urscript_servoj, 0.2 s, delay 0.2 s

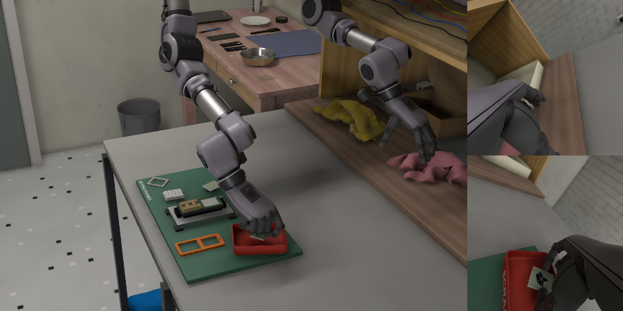R joints 20 19 53 41 -41 -35, 556 -418 40, 3 2 -100, 98 20 4, 16, tips 15 24 109, 23 66 110, 5 45 63, -12 42 56, -28 40 51. L joints 33 -17 52 153 51 -157, 643 -1 141, 1 -1 -100, -99 -14 -1, 96, tips 15 12 123, 26 -105 124, 5 -106 125, -16 -106 122, -40 -102 103. Torso joints 791. Base. Camera 1384 -1251 890, -65 59 -48, 68 74 -1
servoj([0.3567, 0.3291, 0.9322, 0.7134, -0.7193, -0.6165]) # right
rq_move(212) # right
set_thumb([0.015, 0.024, 0.109]) # right
set_index([0.023, 0.066, 0.110]) # right
set_middle([0.005, 0.045, 0.063]) # right
set_ring([-0.012, 0.042, 0.056]) # right
set_little([-0.028, 0.040, 0.051]) # right
servoj([0.5803, -0.2950, 0.9151, 2.6647, 0.8986, -2.7354]) # left
rq_move(0) # left
set_thumb([0.015, 0.012, 0.123]) # left
set_index([0.026, -0.105, 0.124]) # left
set_middle([0.005, -0.106, 0.125]) # left
set_ring([-0.016, -0.106, 0.122]) # left
set_little([-0.040, -0.102, 0.103]) # left
set_torso([0.791])
set_base([0.000, 0.000, 0.0000])

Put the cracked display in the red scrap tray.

servoj([0.4433, 0.3123, 0.7300, 0.7873, -0.6372, -0.7544]) # right
rq_move(252) # right
set_thumb([0.016, 0.030, 0.107]) # right
set_index([0.022, 0.060, 0.108]) # right
set_little([-0.027, 0.040, 0.051]) # right
servoj([0.5798, -0.2950, 0.9155, 2.6656, 0.8992, -2.7360]) # left
set_base([0.000, 0.000, -0.0003])
